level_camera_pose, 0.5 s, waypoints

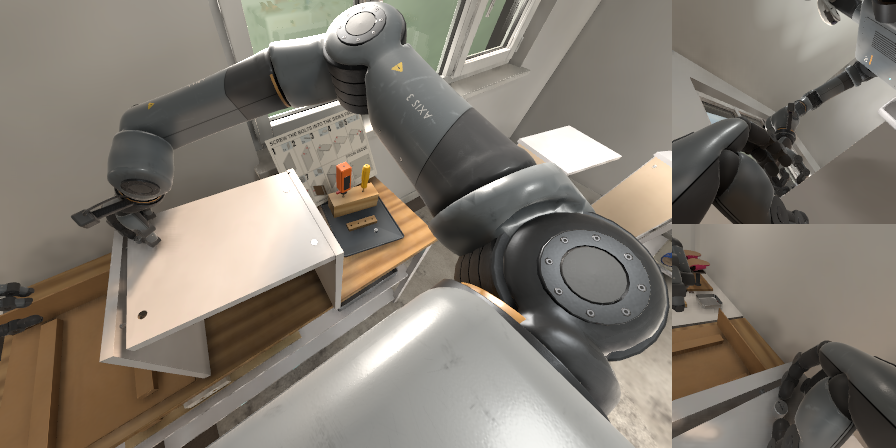R -401 412 267, -11 97 -21, -88 0 48, 12, tips 18 25 108, 25 62 109, 6 45 63, -14 43 57. L -520 402 118, 71 50 49, -42 86 -28, 49, tips 17 -14 123, 27 -80 125, 6 -80 124, -13 -40 67. Base. Head -33 54. Camera 1518, 0 80 59, 100 0 0
R400603317489597479412500548012t500500500i500500500m500500500r500500500 L370600280571550549458586472049t500500500i500500500m500500500r500500500 B500500500 E500500

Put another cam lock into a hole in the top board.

R399600316489597479412500548009t499504500m500500507r500499506 L370600280571550549458586472050 E502500
